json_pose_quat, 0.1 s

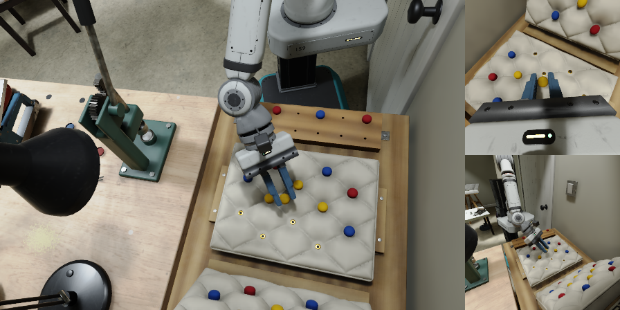R 665 -164 69, 71 24 -67, 32 -95 -1, 20. Camera 888 -179 738, -44 -11 -89, 9 98 -16
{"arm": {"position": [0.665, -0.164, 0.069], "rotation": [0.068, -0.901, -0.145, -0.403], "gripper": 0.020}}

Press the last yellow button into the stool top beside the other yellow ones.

{"arm": {"gripper": 0.000}}
